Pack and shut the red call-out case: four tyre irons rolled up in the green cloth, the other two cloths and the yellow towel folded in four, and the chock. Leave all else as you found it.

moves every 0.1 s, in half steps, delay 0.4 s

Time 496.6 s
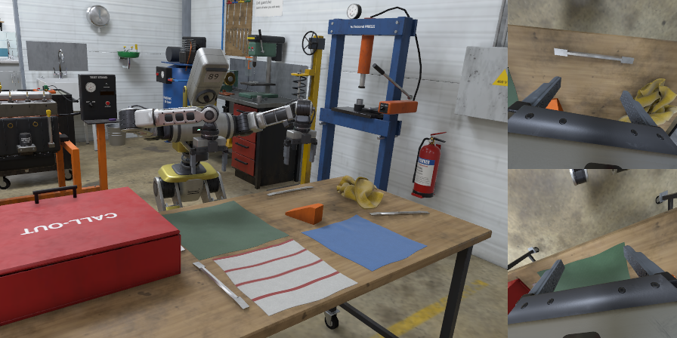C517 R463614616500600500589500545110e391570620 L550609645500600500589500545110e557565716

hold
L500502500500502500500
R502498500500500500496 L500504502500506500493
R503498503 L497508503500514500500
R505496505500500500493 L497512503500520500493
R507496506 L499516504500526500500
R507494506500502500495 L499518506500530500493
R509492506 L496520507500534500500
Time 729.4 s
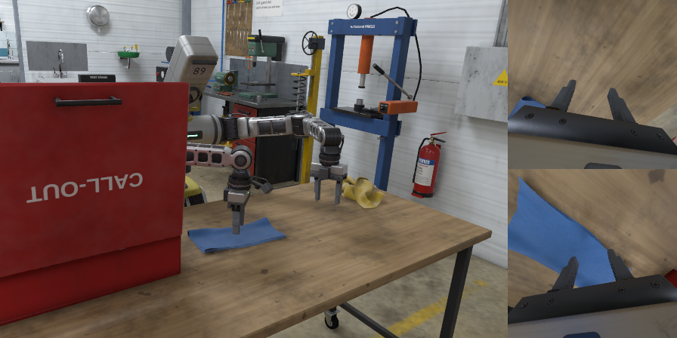C517 R494630530500600500481500402055e422575536 L568621573505600496585494448060e551569644

R526502530500534500500 L558496553495468497500
R528504531500534500500 L556498553495468497500
R528506531500534500500 L557502551494470499505
R532510533500534502500 L557504551494470499500
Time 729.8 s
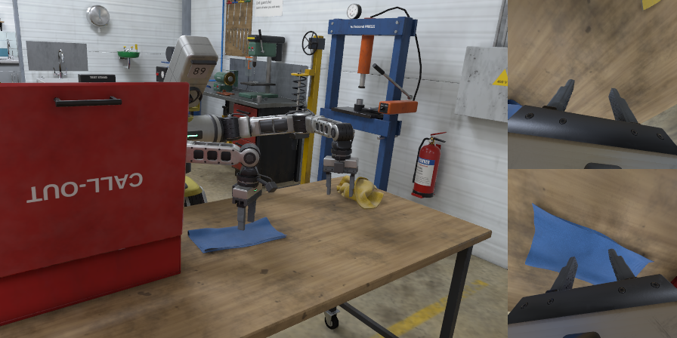C517 R501630538500600500453500412058e428575540 L582619587507600494595492470065e553570657

R535514536498534502500 L558502553494468499503
R537520538498534502500 L558502553494468499500e499498524
R536522534498534502500 L557502551495468497500
R532520531497530503500 L552500546497472497500
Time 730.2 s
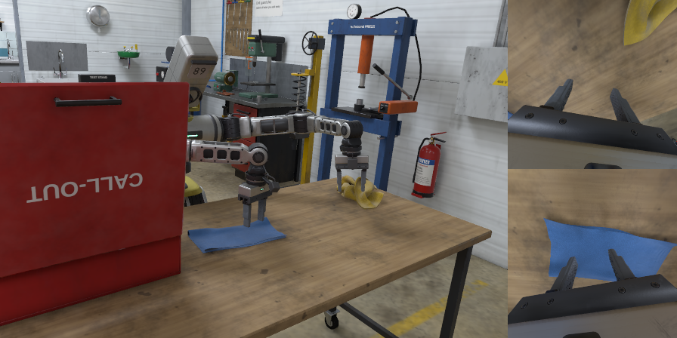C517 R507632544499600500432499427058e435575545 L595619598510599492599490494070e554572665

R529518529497526503500 L543502540496476499500
R522516521500520502500 L531502527496484499500
R514510511500512500500 L519500516498490500503
L509500508
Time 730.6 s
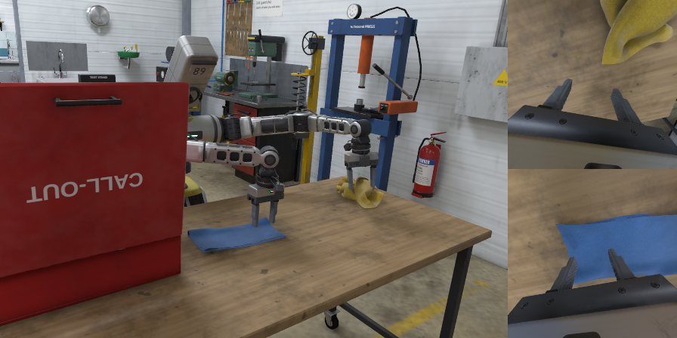C517 R514635551498600498417497444058e442577552 L606619608513599490598489515073e554572669

hold
R500500500500500500500
hold
hold
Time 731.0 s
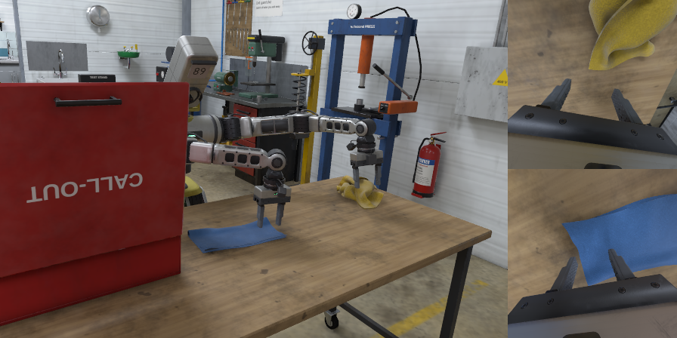C517 R518638555496600498411496455058e448579559 L612620614514599490596489526076e554573670

hold
R500506500
R500512500
R498516500
R498518502
R498518500
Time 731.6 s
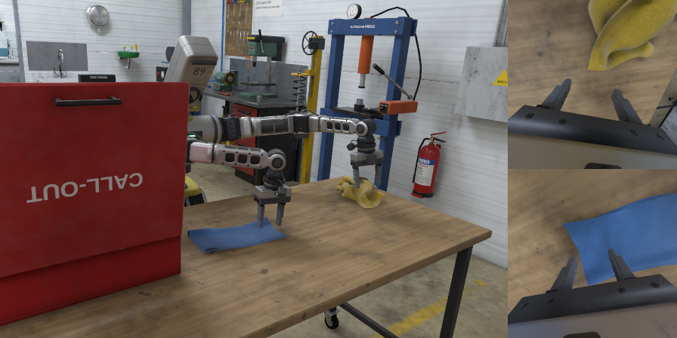C517 R518638555496600498411496455058e448579559 L612620614514599490596489526076e554573670

R500516500
hold
R498506500500500500492
R497506497
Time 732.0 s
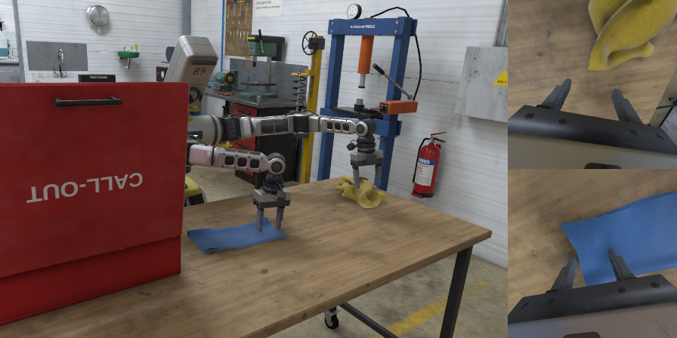C517 R518642555496600498411496455058e448581559 L612620614514599490596489526076e554573670

R493506496500500502484 L502500500
R489506494497500503500
R487506493497500503490
R485506493
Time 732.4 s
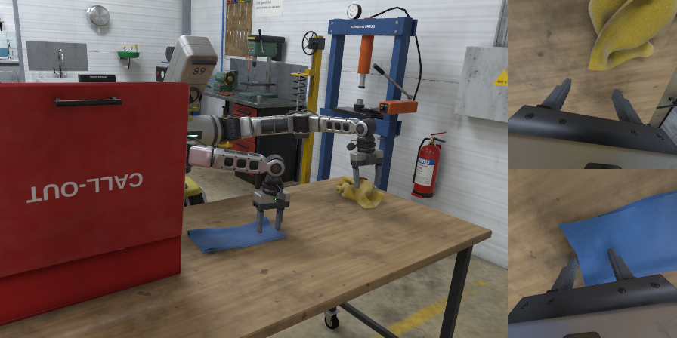C517 R518643555497600498411497455050e448582558 L612620614514599490596489526076e554573670

R486506491499502506492
R488506491
R489506494497500505500
hold
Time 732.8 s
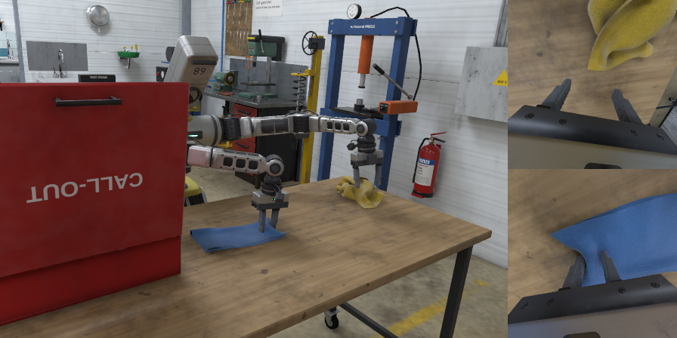C517 R516643555496600497411495455031e447581557 L612620614514599490596489526076e554573670

hold
hold
R491504494499500506490
R489502494498500508490
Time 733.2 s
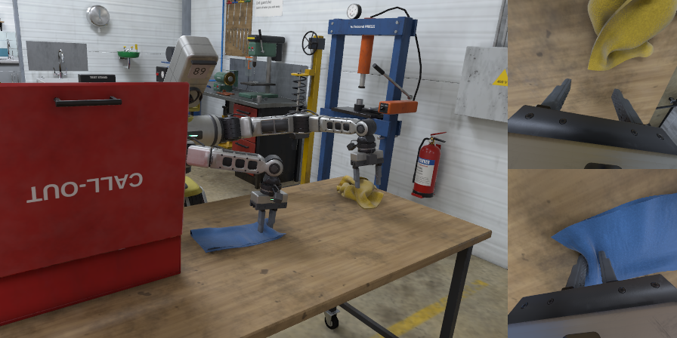C517 R515643554494600496411493455024e446581556 L612620614514599490596489526076e554573670

R489500494497500505491
R491500494498500502493
R495498497500500500494
R497496497500500500495
R498498500500500500495
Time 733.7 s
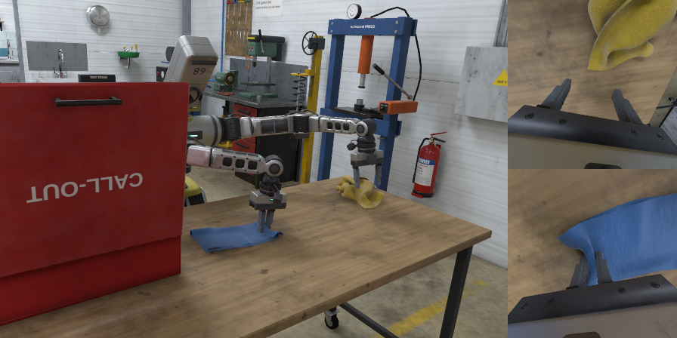C517 R513643553491600496411490455012e446581557 L612620614514599490596489526076e554573670

R498498500500500500495
R500498500
hold
hold
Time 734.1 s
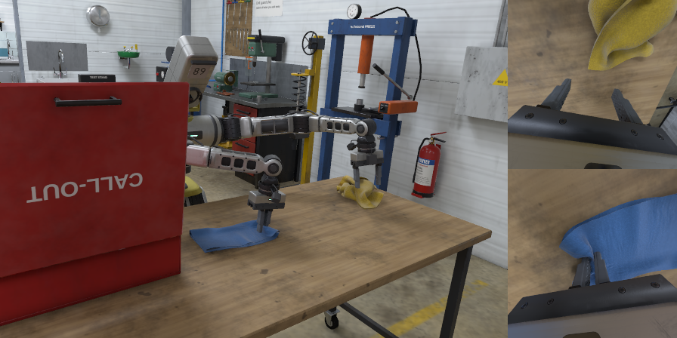C517 R512642552491600495411490455004e445580555 L612620614514599490596489526076e554573670

R500498500500500500490
hold
hold
R498492500500500498500
